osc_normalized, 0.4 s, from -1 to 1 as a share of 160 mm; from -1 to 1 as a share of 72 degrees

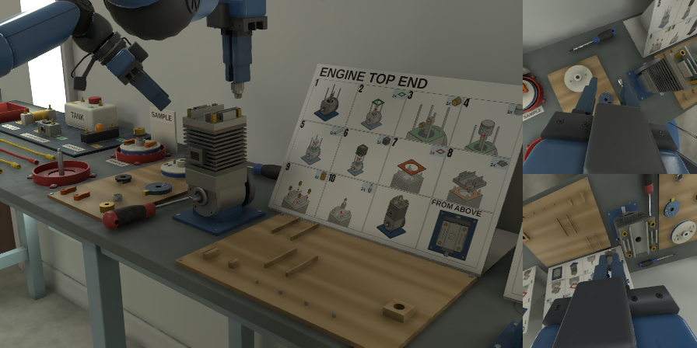R 601 41 270, 4 2 -100, 16 99 3, 10. L 650 295 189, 54 -40 -74, -59 -80 0, 45. Base. Camera -102 -605 415, 72 61 -31, 65 -76 0

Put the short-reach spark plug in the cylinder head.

[0.081, 0.398, -0.077, -0.026, 0.023, 0.361, 0.99, 0.000, 0.000, 0.000, 0.000, 0.000, 0.000, 0.05, 0.000, 0.000, 0.000]
